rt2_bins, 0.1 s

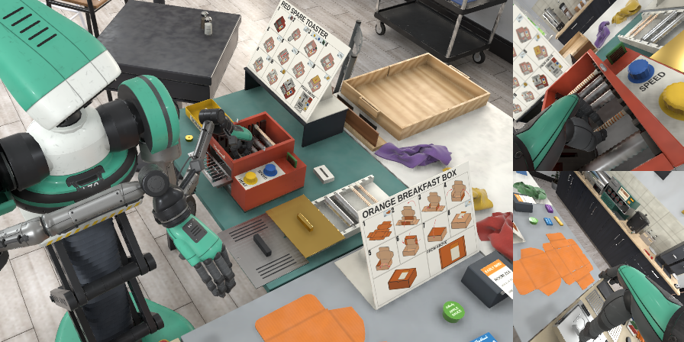R 482 87 431, 0 0 -100, 94 34 0, 96, tips 15 -12 123, 21 106 124, 4 106 125, -13 107 122, -28 104 102. L -69 563 92, -2 0 -100, -9 -100 1, 0, tips 16 -36 124, 16 -56 126, 7 -45 63, -10 -43 56, -22 -42 51. Base. Camera 1060 -255 1320, -58 45 -68, 58 81 4

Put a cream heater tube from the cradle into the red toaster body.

0 128 128 128 128 128 128 0 128 128 128 128 128 128 128 128 128 128 128 128 128 128 128 128 128 123 128 128 128 255 128 128 128 128 128 128 128 128 128 128 128 128 128 128 128 128 128 128
